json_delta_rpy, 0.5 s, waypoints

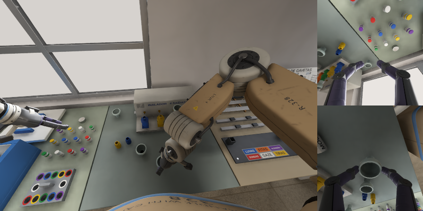R 249 -45 81, 12 17 -98, -81 59 0, 49, tips 0 -33 145, 0 32 146. L 411 381 222, 36 -22 -91, 52 85 0, 30, tips 0 24 146, 0 -23 146. Base. Head -7 45. Camera 98 -7 611, 69 -9 -72, -12 -99 0

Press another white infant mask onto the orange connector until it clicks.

{"right": {"position": {"x": 43.4, "y": -39.8, "z": 85.5}, "rotation": {"roll": -0.1, "pitch": 0.1, "yaw": 0.0}, "grip": 0.27, "thumb": {"thumb_x": 0.0, "thumb_y": 43.0, "thumb_z": -20.5}, "index": {"index_x": 0.0, "index_y": -59.2, "index_z": -36.8}}, "left": {"position": {"x": -0.2, "y": 0.1, "z": 0.1}, "rotation": {"roll": 0.1, "pitch": 0.0, "yaw": 0.0}, "thumb": {"thumb_x": 0.0, "thumb_y": 0.0, "thumb_z": 0.1}, "index": {"index_x": 0.0, "index_y": 0.3, "index_z": -0.1}}}
